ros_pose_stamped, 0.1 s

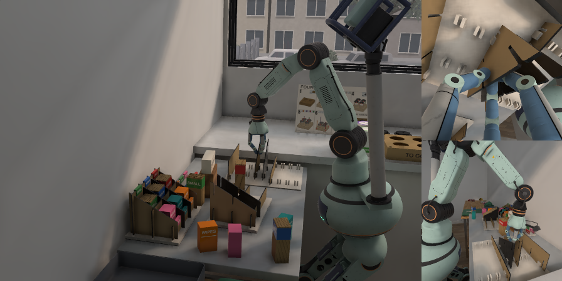R 312 -247 112, -7 1 -100, -98 18 7, 3, tips 0 -11 147, 6 5 147, -8 6 146. Base. Camera 451 1712 750, 4 -96 -29, -100 -5 1
pose: {position: {x: 0.3120, y: -0.2472, z: 0.1117}, orientation: {x: 0.641, y: -0.767, z: -0.026, w: 0.023}}
gripper: {position: 0.0031}
thumb: {thumb_x: 0.0000, thumb_y: -0.0108, thumb_z: 0.1473}
index: {index_x: 0.0060, index_y: 0.0052, index_z: 0.1469}
middle: {middle_x: -0.0082, middle_y: 0.0056, middle_z: 0.1459}
base: {forward: 0.0000, left: 0.0000, turn_left: 0.000}

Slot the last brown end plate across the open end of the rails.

pose: {position: {x: 0.3120, y: -0.2472, z: 0.1127}, orientation: {x: 0.641, y: -0.767, z: -0.026, w: 0.023}}
gripper: {position: 0.0182}
thumb: {thumb_x: 0.0000, thumb_y: 0.0143, thumb_z: 0.1313}
index: {index_x: -0.0200, index_y: -0.0118, index_z: 0.1229}
middle: {middle_x: 0.0178, middle_y: -0.0104, middle_z: 0.1249}
